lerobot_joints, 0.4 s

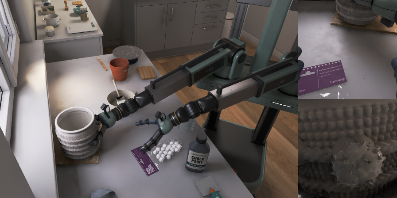R joints 35 77 187 135 -11 -43, 748 -623 92, 88 -46 -10, -47 -88 -5, 126, tips 0 -81 142, 12 82 141, -12 83 141. L joints -40 84 202 30 -27 57, 646 -403 74, 50 -72 -49, -81 -58 3, 126, tips 0 75 145, 12 -74 147, -12 -74 147. Torso joints 488. Camera 1303 -96 853, -72 -30 -62, -41 91 3
{"right_j1.pos": 35.1, "right_j2.pos": 76.7, "right_j3.pos": 186.6, "right_j4.pos": 135.0, "right_j5.pos": -10.7, "right_j6.pos": -43.4, "right_grip.pos": 100, "right_thumb_x.pos": 0.0, "right_thumb_y.pos": -81.0, "right_thumb_z.pos": 141.9, "right_index_x.pos": 11.5, "right_index_y.pos": 81.9, "right_index_z.pos": 141.4, "right_middle_x.pos": -11.5, "right_middle_y.pos": 82.5, "right_middle_z.pos": 141.4, "left_j1.pos": -39.9, "left_j2.pos": 84.1, "left_j3.pos": 201.5, "left_j4.pos": 30.1, "left_j5.pos": -27.4, "left_j6.pos": 57.2, "left_grip.pos": 100, "left_thumb_x.pos": 0.0, "left_thumb_y.pos": 75.1, "left_thumb_z.pos": 145.3, "left_index_x.pos": 11.5, "left_index_y.pos": -74.4, "left_index_z.pos": 146.6, "left_middle_x.pos": -11.5, "left_middle_y.pos": -74.1, "left_middle_z.pos": 146.5, "t1.pos": 487.6}

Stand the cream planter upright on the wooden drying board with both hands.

{"right_j1.pos": 35.0, "right_j2.pos": 74.6, "right_j3.pos": 190.4, "right_j4.pos": 152.3, "right_j5.pos": -15.5, "right_j6.pos": -61.6, "right_grip.pos": 100, "right_thumb_x.pos": 0.0, "right_thumb_y.pos": -68.9, "right_thumb_z.pos": 146.9, "right_index_x.pos": 11.5, "right_index_y.pos": 71.5, "right_index_z.pos": 145.5, "right_middle_x.pos": -11.5, "right_middle_y.pos": 75.0, "right_middle_z.pos": 144.5, "left_j1.pos": -38.9, "left_j2.pos": 85.6, "left_j3.pos": 206.3, "left_j4.pos": 25.2, "left_j5.pos": -34.3, "left_j6.pos": 59.6, "left_grip.pos": 100, "left_thumb_x.pos": 0.0, "left_thumb_y.pos": 75.3, "left_thumb_z.pos": 145.2, "left_index_x.pos": 11.5, "left_index_y.pos": -74.3, "left_index_z.pos": 146.1, "left_middle_x.pos": -11.5, "left_middle_y.pos": -73.4, "left_middle_z.pos": 146.6, "t1.pos": 487.6}
